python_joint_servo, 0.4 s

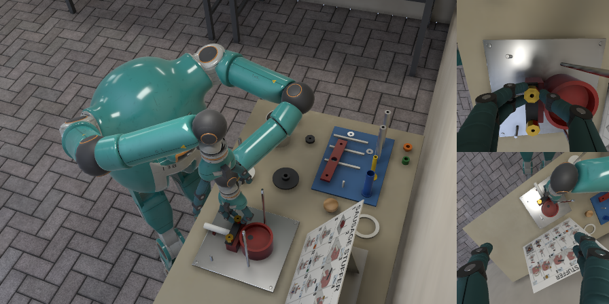R joints 134 40 -83 58 119 -109 -39, 501 -66 451, 0 0 -100, 0 100 0, 126, tips 0 -75 146, 12 74 147, -12 74 147. L joints 103 40 -92 112 -92 75 119, 383 38 80, 4 6 -100, 90 43 6, 15, tips 0 17 145, 12 -16 146, -12 -16 146. Torso joints 466. Base. Camera 1136 -407 1463, -55 33 -77, 60 79 -10
right.servo_j([2.339, 0.704, -1.442, 1.018, 2.079, -1.904, -0.682])
right.gripper.move(0.126)
right.move_thumb(0.000, -0.075, 0.146)
right.move_index(0.012, 0.074, 0.147)
right.move_middle(-0.012, 0.074, 0.147)
left.servo_j([1.804, 0.696, -1.607, 1.951, -1.609, 1.306, 2.080])
left.gripper.move(0.015)
left.move_thumb(0.000, 0.017, 0.145)
left.move_index(0.012, -0.016, 0.146)
left.move_middle(-0.012, -0.016, 0.146)
torso.move(0.466)
base.move(0.000, 0.000, 0.000)

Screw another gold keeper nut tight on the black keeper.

right.servo_j([2.343, 0.705, -1.441, 1.019, 2.080, -1.906, -0.680])
left.servo_j([1.818, 0.695, -1.616, 1.952, -1.603, 1.296, 1.119])
left.gripper.move(0.000)
left.move_thumb(0.000, 0.006, 0.140)
left.move_index(0.012, -0.009, 0.143)
left.move_middle(-0.012, -0.008, 0.144)
